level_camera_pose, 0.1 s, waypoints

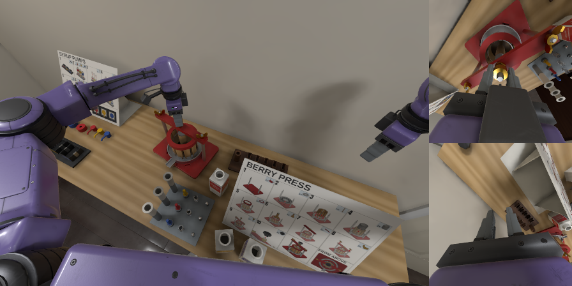R 435 403 255, 0 100 0, -82 0 -57, 26. L -141 500 471, 0 100 0, 20 0 -98, 31. Base. Head 6 54. Camera 725, 0 81 58, 100 0 0
R609601314500600500418500443026 L465625368500600500520500402031 B500500500 E500500

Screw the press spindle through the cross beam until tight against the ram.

L465625368499600499424499435027 E499499
